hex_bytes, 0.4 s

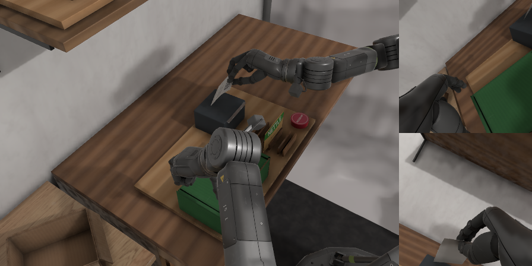R 55 636 811, -71 68 18, -58 -71 40, 0, tips 15 41 123, 23 51 125, 6 57 124, -10 43 56, -22 41 51. L -41 670 493, 0 100 0, 78 0 -63, 96, tips 15 10 123, 24 -104 125, 6 -104 126, -10 -40 66, -22 -39 59. Base. Camera 840, -4 72 69, 100 6 0

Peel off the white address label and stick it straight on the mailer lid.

800800800800800800FFF8008008008008008008008008008008008008008008007FA801804800800800000800800800800800800800800800800800800800800800800800800
